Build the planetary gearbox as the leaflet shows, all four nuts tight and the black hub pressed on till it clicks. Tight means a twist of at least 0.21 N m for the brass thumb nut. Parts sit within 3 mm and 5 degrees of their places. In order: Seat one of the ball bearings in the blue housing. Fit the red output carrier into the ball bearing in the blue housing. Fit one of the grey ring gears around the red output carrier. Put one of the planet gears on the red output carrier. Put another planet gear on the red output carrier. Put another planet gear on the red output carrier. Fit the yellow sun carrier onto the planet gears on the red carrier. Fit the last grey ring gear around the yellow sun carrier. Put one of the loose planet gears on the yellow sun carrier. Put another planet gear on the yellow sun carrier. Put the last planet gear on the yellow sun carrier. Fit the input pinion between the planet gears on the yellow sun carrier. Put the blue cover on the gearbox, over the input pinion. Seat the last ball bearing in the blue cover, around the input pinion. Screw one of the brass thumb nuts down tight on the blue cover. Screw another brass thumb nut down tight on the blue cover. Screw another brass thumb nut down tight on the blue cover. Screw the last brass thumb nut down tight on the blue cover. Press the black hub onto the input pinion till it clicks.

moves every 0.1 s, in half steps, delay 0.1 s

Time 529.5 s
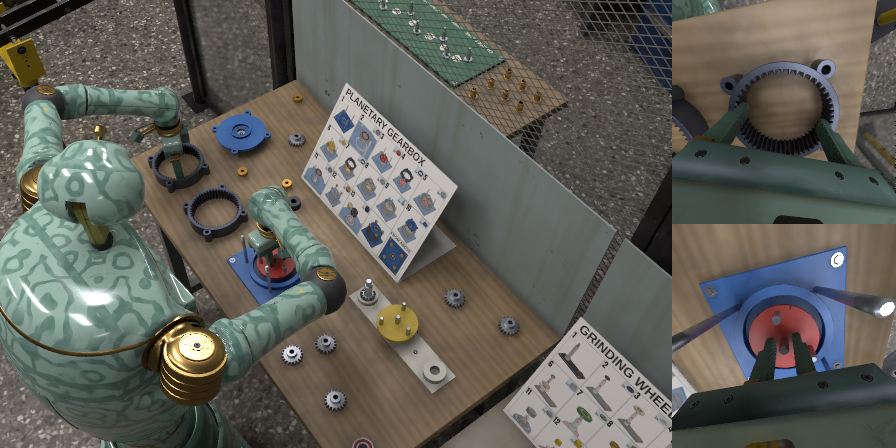C553 R460869504501600501421501439023e490801440 L389871585501600500476500597094e332786550

R500464500 L506468491
R501450497500500500515 L517454482502500499500
R505444490 L524448475
R510444482500496500500 L532450468
R514442474500492500500 L542448454e508480505
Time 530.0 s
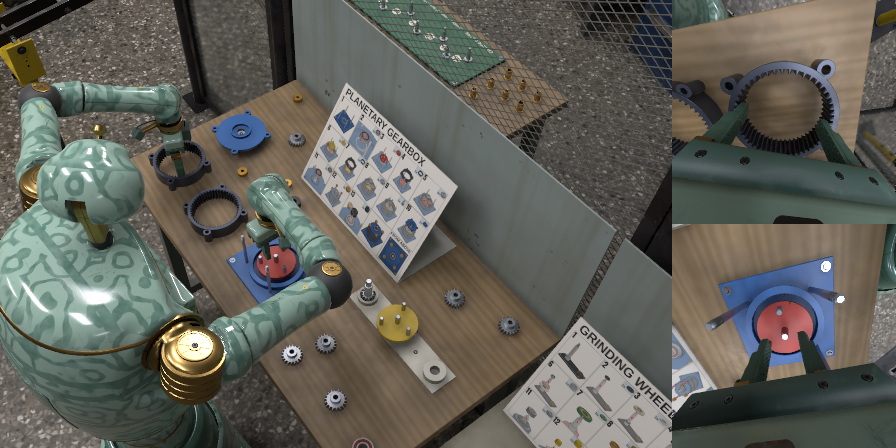C553 R461857504501600501421501439038e493795439 L392864581500600501476499597094e331784550

R519436467500490500500 L556444438
R525440453500486500500 L567442426
R532458442498482501500 L569448423
R538482433498478501500 L573452421
R543510425498476501500 L570454420
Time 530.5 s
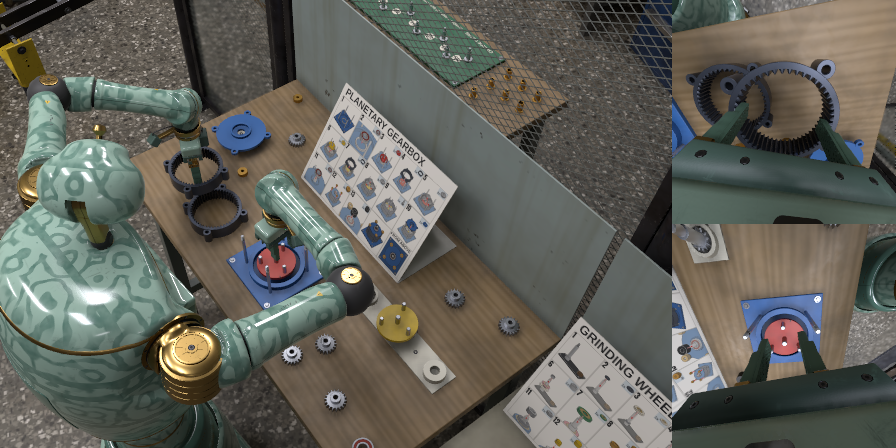C553 R468843492501600502430502429038e503786430 L408852563500600501476499597094e337780552

R547532418497474499500 L570452420
R546544416499474498500 L570452420e566474510
R546548416500474500500 L570452420
R547548418498474501500 L570452420
R544546420497474499500 L568456421
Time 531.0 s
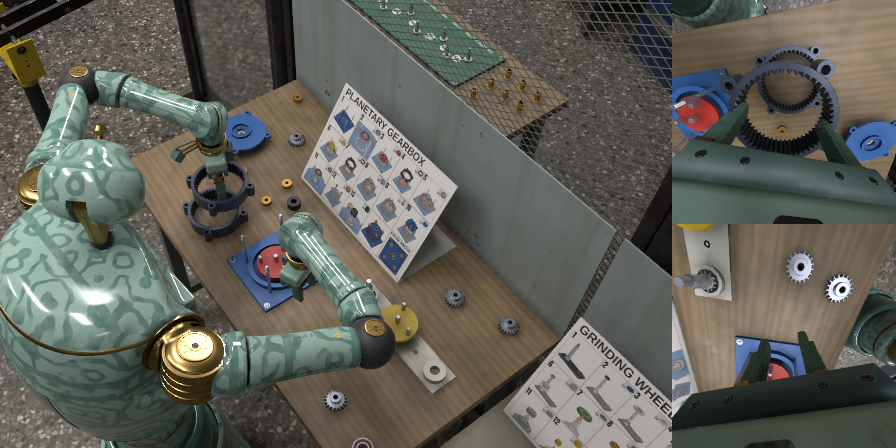C553 R481853470501600501450502414038e512793407 L427842541500600501476499597094e354775555

R540542425499476498500 L568460421
R534536438500480500500e499524427 L570468420
R528528451500486500500 L569478418
R520520464499490498500 L569486418
R511510476499494498500 L565488423
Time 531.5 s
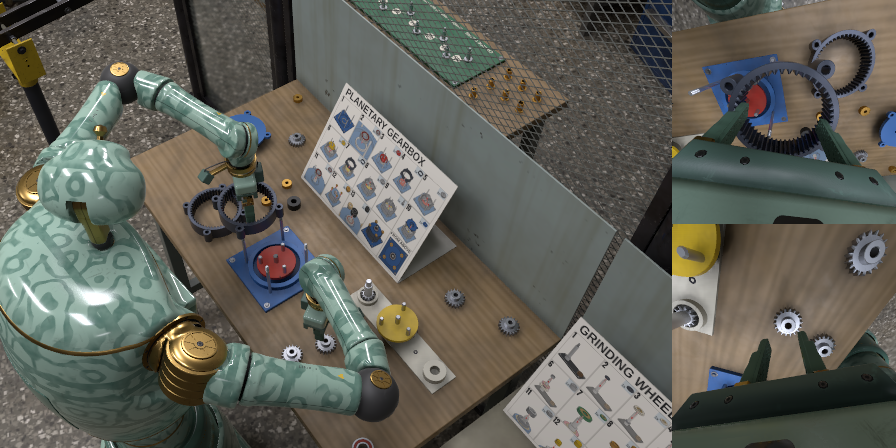C553 R491864453501600501467501406038e513799386 L446836519500600501476499597094e380770552

R504504488500496500500 L554490435
L543490449
L531490463
L518490477
L507490488
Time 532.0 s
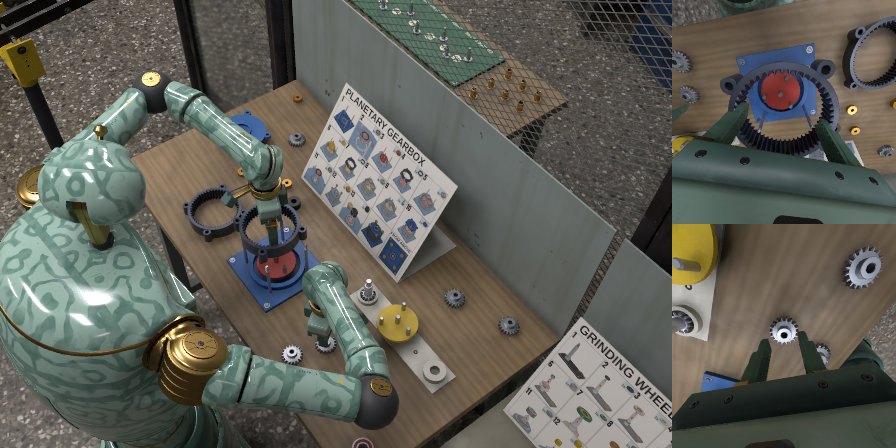C553 R492865451501600501470501405038e513800382 L459836504500600501476499597094e398768543

hold
hold
R499500498
hold
L499490498
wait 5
R496496498
hold
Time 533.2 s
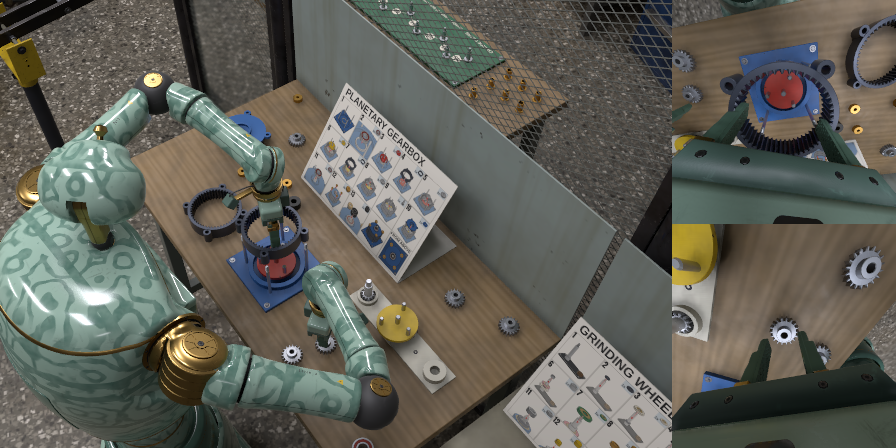C553 R492865451501600501470501405038e513800382 L460836504501600501476500597094e400768543

hold
hold
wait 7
R497508499 L500500500
R498518501 L502510499
R498528501 L501516497
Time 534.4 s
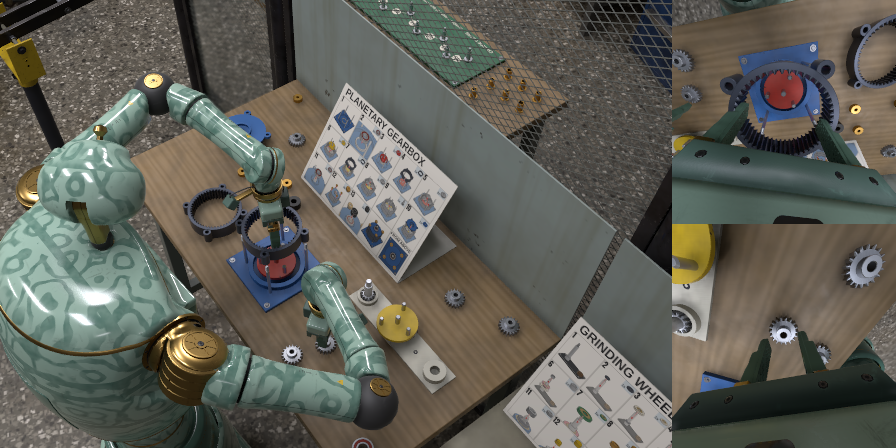C553 R491866451501600501470501405038e513800382 L460837504501600501476500597094e400769543

R497534499 L499514498
R496528498 L497510499
R498518497500500500474 L497504499
L499502498
L499502498
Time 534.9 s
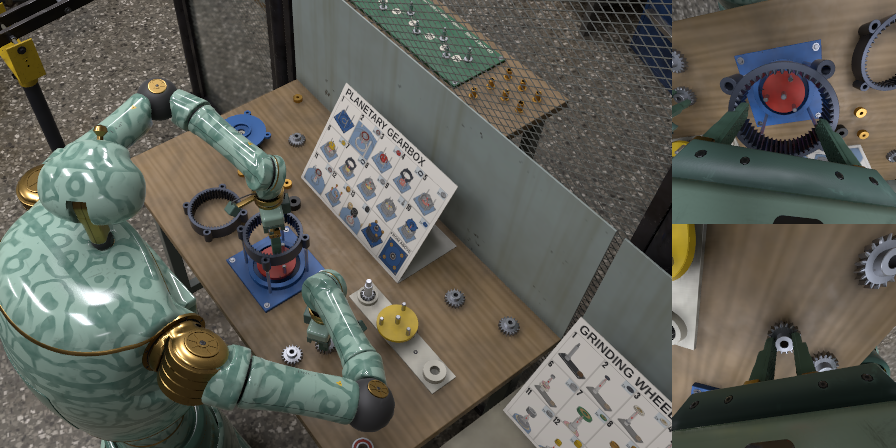C553 R491873451501600500470501405023e511804383 L460842504501600501476500597094e400773542

hold
hold
hold
L499502498
L499518498
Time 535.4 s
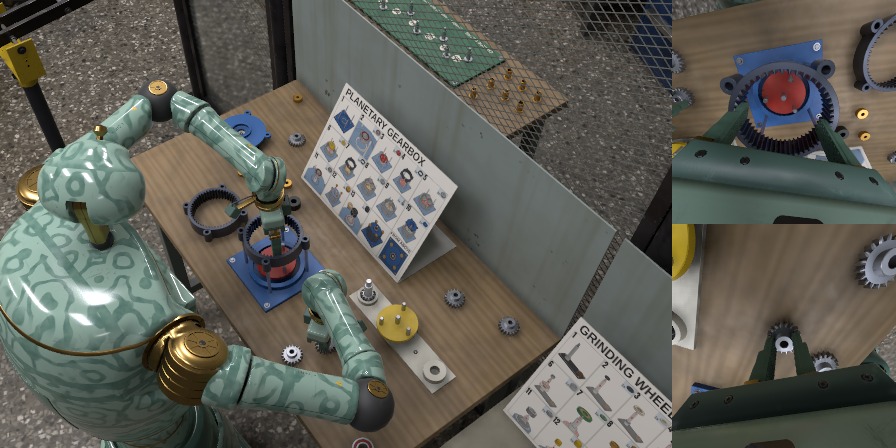C553 R491873451501600500470501405023e511804383 L460844504501600501476500597094e400774542

L499532498
L499542498
L497546499
L496546498
L498542497
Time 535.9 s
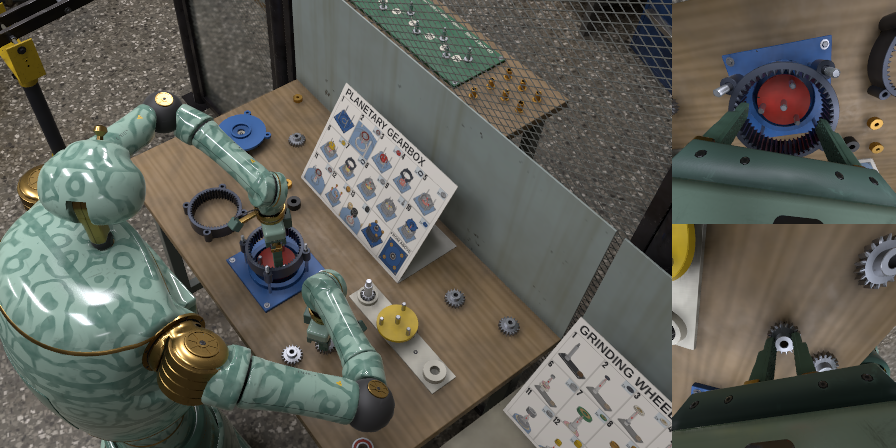C553 R491873451501600500470501405023e511804383 L460857504501600501476500597094e401782542

L498536497
L496524498
L497510499
L496504498
hold
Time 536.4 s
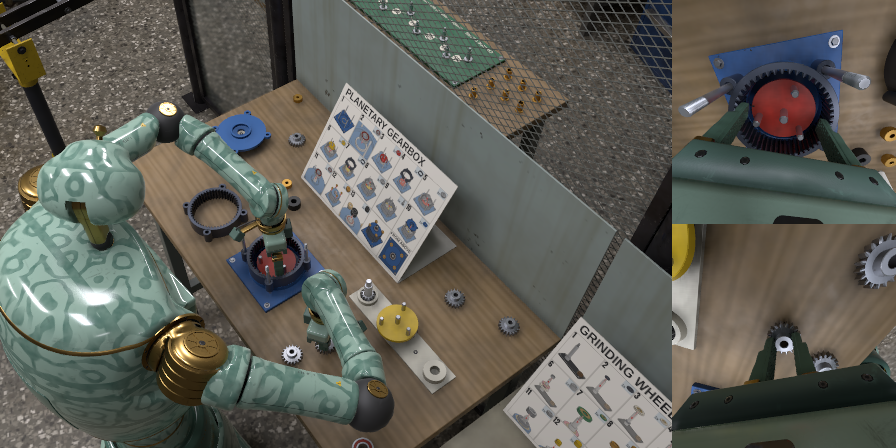C553 R491873451501600500470501405023e511804383 L460865504501600500476500597094e401788540

hold
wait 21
L498504497501500502490
hold
L497502499
hold
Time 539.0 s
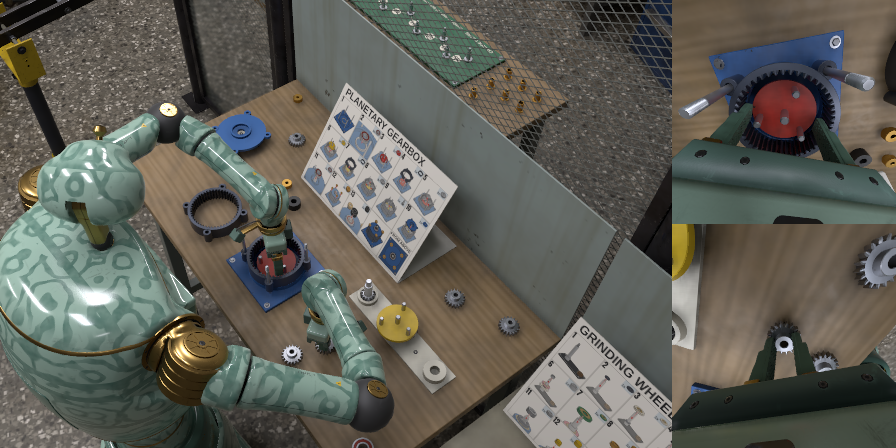C553 R491873451501600500470501405023e511804383 L460865503500600501476500597084e402788540

L497496499
L499486498
R500498500 L500474500
R500490500 L498460501
R499478503 L497452502
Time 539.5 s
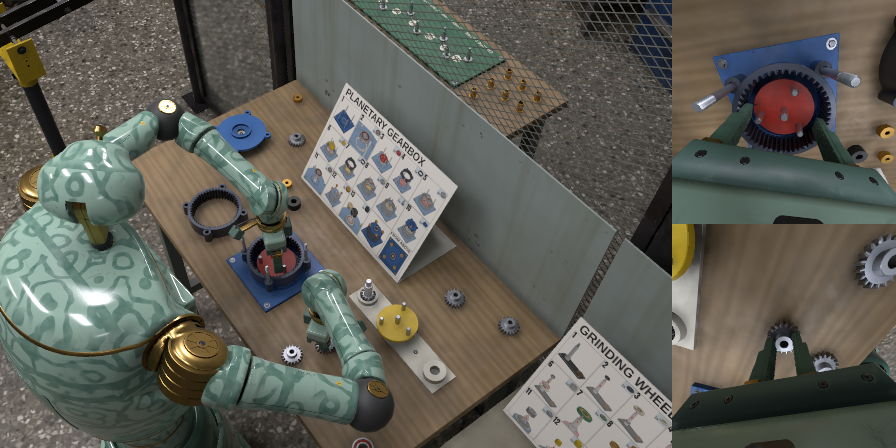C553 R491873451501600500470500405023e511804383 L460861504500600501476499597084e402786541

R494470513502498499500 L490456506
R492468524 L481462515
R488472534500496500500 L467460523
R487472544500494500500 L452454533
R477468560500492500500 L435454544
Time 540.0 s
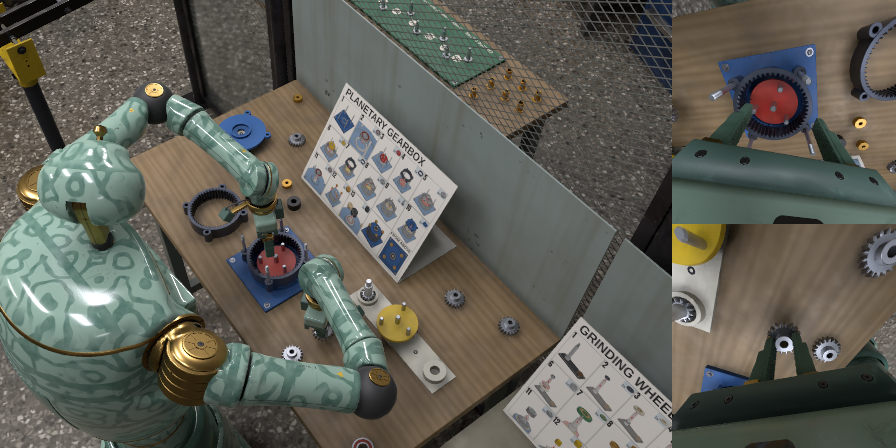C553 R489866457501600501472501404023e512801388 L454849508501600501476499597084e396778545

R468462573500490500500 L423458554500500500500
R459456581500488500500 L416470558
R453454582500488500500 L413482560
R448454578502488499500 L411488561
R443456574502486499500 L411492561
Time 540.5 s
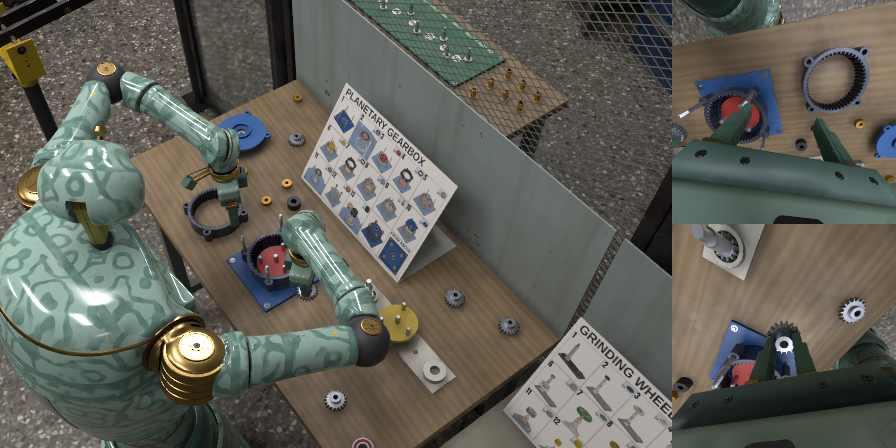C553 R479855478501600500482500402023e510797410 L433841523502600501476499597084e371771554

R436454571502486499500 L411492561
R430454566500488500500 L411492561
R431456558501488502500 L414492559
R432462550503488501500 L420492553
R442476539502490499500e460492552 L435494544
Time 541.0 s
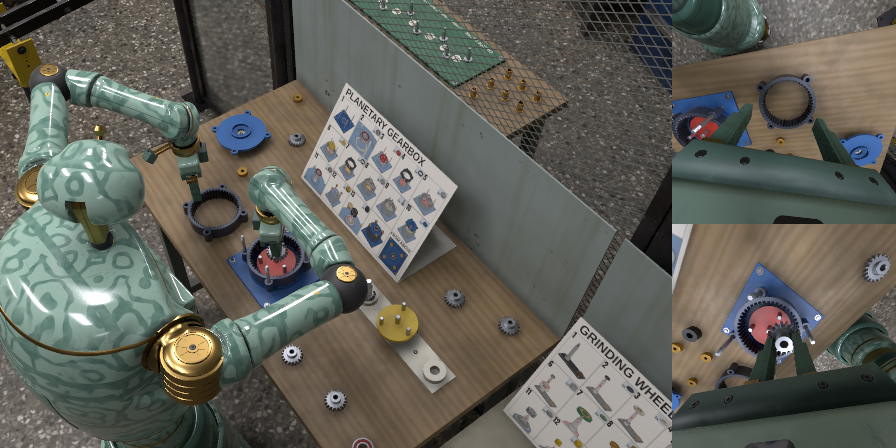C553 R461843497501600501495501400023e500789433 L409838540502600501476500597084e340773553

R450494529500494500500 L449496535
R465520520501496502500 L466498524
R480540510 L481498512
R492552503 L493498504
R497550499
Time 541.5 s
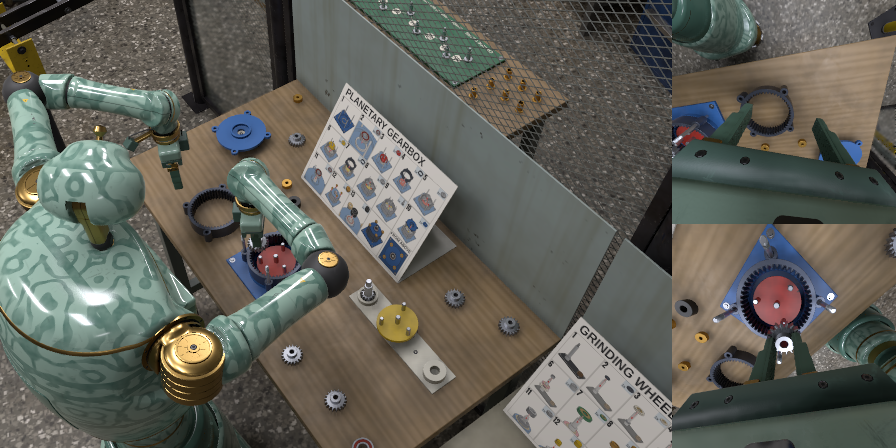C553 R451847503501600501499501400023e491791443 L399838547501600501476499597084e327774549

R499536498
R499520498
R501508497
hold
hold
